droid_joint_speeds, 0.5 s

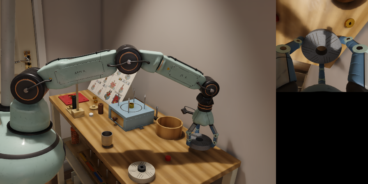R joints 29 61 46 4 66 -22, 586 -331 61, 1 0 -100, 99 -14 1, 102, tips 0 -60 147, 51 28 147, -52 28 147. Torso joints 283. Base. Camera -203 -941 641, 54 76 -36, 82 -57 5

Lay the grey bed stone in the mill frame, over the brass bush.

[-0.07, -0.48, 0.27, -0.02, 0.21, 0.07, 0.39, 0.000, 0.000, 0.000, -0.002, 0.002, 0.000, 0.002, 0.002, 0.000, 0.000, 0.000, 0.000, 0.000]
